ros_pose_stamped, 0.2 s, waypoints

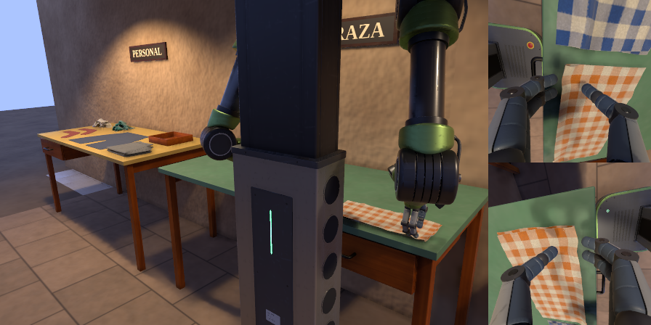R 327 -163 841, 18 0 -98, -98 7 -18, 36, tips 0 -27 145, 12 26 147, -12 26 146. L 334 129 842, 17 0 -98, 98 2 17, 36, tips 0 27 146, 12 -26 146, -12 -26 146. Base. Camera -776 -502 1355, 69 67 -26, 69 -72 -4
right_pose: {position: {x: 0.3274, y: -0.1630, z: 0.8410}, orientation: {x: -0.678, y: 0.730, z: -0.061, w: 0.065}}
right_gripper: {position: 0.0357}
right_thumb: {thumb_x: 0.0000, thumb_y: -0.0268, thumb_z: 0.1454}
right_index: {index_x: 0.0115, index_y: 0.0260, index_z: 0.1467}
right_middle: {middle_x: -0.0115, middle_y: 0.0260, middle_z: 0.1464}
left_pose: {position: {x: 0.3339, y: 0.1287, z: 0.8416}, orientation: {x: 0.697, y: 0.712, z: 0.062, w: 0.062}}
left_gripper: {position: 0.0357}
left_thumb: {thumb_x: 0.0000, thumb_y: 0.0270, thumb_z: 0.1455}
left_index: {index_x: 0.0115, index_y: -0.0259, index_z: 0.1464}
left_middle: {middle_x: -0.0115, middle_y: -0.0257, middle_z: 0.1463}
base: {forward: 0.0000, left: 0.0000, turn_left: 0.000}

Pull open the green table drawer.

right_pose: {position: {x: 0.3057, y: -0.1565, z: 0.8810}, orientation: {x: -0.642, y: 0.764, z: -0.046, w: 0.050}}
right_thumb: {thumb_x: 0.0000, thumb_y: -0.0275, thumb_z: 0.1457}
right_index: {index_x: 0.0115, index_y: 0.0265, index_z: 0.1470}
right_middle: {middle_x: -0.0115, middle_y: 0.0266, middle_z: 0.1466}
left_pose: {position: {x: 0.3123, y: 0.1364, z: 0.8816}, orientation: {x: 0.637, y: 0.768, z: 0.043, w: 0.050}}
left_gripper: {position: 0.0359}
left_thumb: {thumb_x: 0.0000, thumb_y: 0.0276, thumb_z: 0.1455}
left_index: {index_x: 0.0115, index_y: -0.0266, index_z: 0.1467}
left_middle: {middle_x: -0.0115, middle_y: -0.0259, middle_z: 0.1462}
base: {forward: 0.0000, left: -0.0001, turn_left: 0.000}
